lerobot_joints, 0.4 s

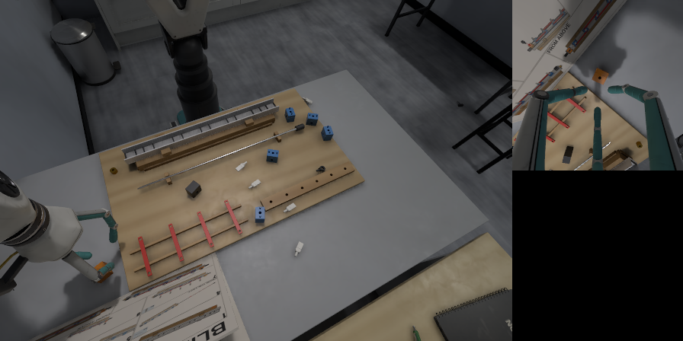R joints 117 59 -119 81 -78 80 5, 595 -371 61, -2 1 -100, -97 -23 1, 47, tips 0 -30 199, 26 15 199, -26 15 199. Torso joints 247. Base. Camera 819 -149 607, -43 23 -87, 43 90 3
{"j1.pos": 117.1, "j2.pos": 58.7, "j3.pos": -119.3, "j4.pos": 81.5, "j5.pos": -77.7, "j6.pos": 80.0, "j7.pos": 5.5, "grip.pos": 27, "thumb_x.pos": 0.0, "thumb_y.pos": -30.1, "thumb_z.pos": 199.2, "index_x.pos": 26.1, "index_y.pos": 15.1, "index_z.pos": 199.0, "middle_x.pos": -25.8, "middle_y.pos": 14.7, "middle_z.pos": 199.4, "t1.pos": 247.3, "forward.pos": 0.0, "left.pos": 0.0, "turn_left.pos": 0.0}

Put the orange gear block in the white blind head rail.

{"j1.pos": 118.2, "j2.pos": 58.0, "j3.pos": -122.5, "j4.pos": 77.8, "j5.pos": -76.1, "j6.pos": 78.4, "j7.pos": 43.9, "grip.pos": 27, "thumb_x.pos": 0.0, "thumb_y.pos": -30.2, "thumb_z.pos": 199.2, "index_x.pos": 26.3, "index_y.pos": 15.1, "index_z.pos": 199.0, "middle_x.pos": -25.7, "middle_y.pos": 14.8, "middle_z.pos": 199.0, "t1.pos": 248.3, "forward.pos": 0.0, "left.pos": 0.0, "turn_left.pos": 0.0}
